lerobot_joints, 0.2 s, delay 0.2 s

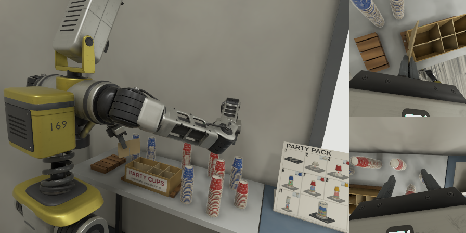R joints 63 40 -44 66 -118 82 -7, 623 -321 223, 37 15 -92, 37 -93 0, 69. L joints 78 43 -98 135 -130 79 73, 353 94 169, 36 -14 -92, -40 -92 -2, 2. Torso joints 468. Base. Camera -374 -617 555, 84 50 -22, 52 -85 7
{"right_j1.pos": 63.1, "right_j2.pos": 39.6, "right_j3.pos": -43.6, "right_j4.pos": 66.2, "right_j5.pos": -117.9, "right_j6.pos": 82.1, "right_j7.pos": -7.5, "right_grip.pos": 63, "left_j1.pos": 78.1, "left_j2.pos": 42.8, "left_j3.pos": -97.8, "left_j4.pos": 134.9, "left_j5.pos": -129.6, "left_j6.pos": 78.9, "left_j7.pos": 72.8, "left_grip.pos": 2, "t1.pos": 468.3, "forward.pos": 0.0, "left.pos": 0.0, "turn_left.pos": 0.0}

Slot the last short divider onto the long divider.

{"right_j1.pos": 63.1, "right_j2.pos": 39.6, "right_j3.pos": -43.6, "right_j4.pos": 66.1, "right_j5.pos": -117.9, "right_j6.pos": 82.1, "right_j7.pos": -7.6, "right_grip.pos": 63, "left_j1.pos": 74.4, "left_j2.pos": 25.9, "left_j3.pos": -95.0, "left_j4.pos": 126.9, "left_j5.pos": -132.3, "left_j6.pos": 91.7, "left_j7.pos": 94.6, "left_grip.pos": 0, "t1.pos": 468.3, "forward.pos": -0.2, "left.pos": 0.0, "turn_left.pos": 0.0}
